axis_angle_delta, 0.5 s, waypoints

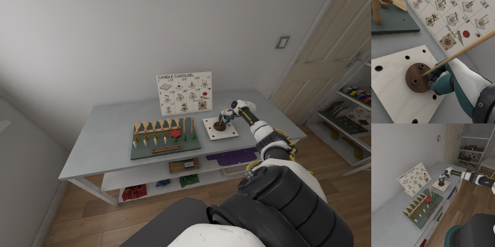R 419 -649 37, 0 2 -100, 100 3 0, 6, tips 15 36 123, 24 59 125, 6 56 125, -10 43 56, -22 42 51. Base. Head -36 45. Camera 70 -54 683, 56 -41 -72, -59 -81 1

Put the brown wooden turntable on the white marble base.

position: -0.1 0.0 0.6; rotation: -0.14 0.05 0.99 0.5; gripper: 1.8; thumb: 0.0 -0.9 0.0; index: 0.0 0.8 0.0; middle: 0.0 1.0 0.0; ring: -0.1 -0.1 0.1; little: 0.0 0.0 0.0
base: 0.0 0.0 0.0
